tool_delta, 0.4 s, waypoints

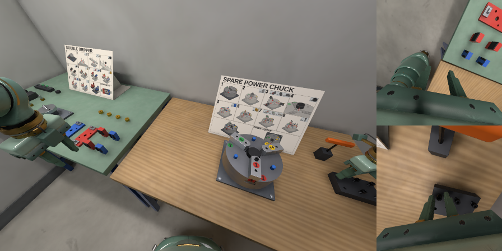R 611 488 198, 1 100 0, 99 -1 13, 24. L -373 341 199, 0 100 -1, 18 1 98, 42. Base. Camera 538, 0 72 69, 100 0 0

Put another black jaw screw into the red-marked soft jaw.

R501500484500500500477 L500500500 B500500500
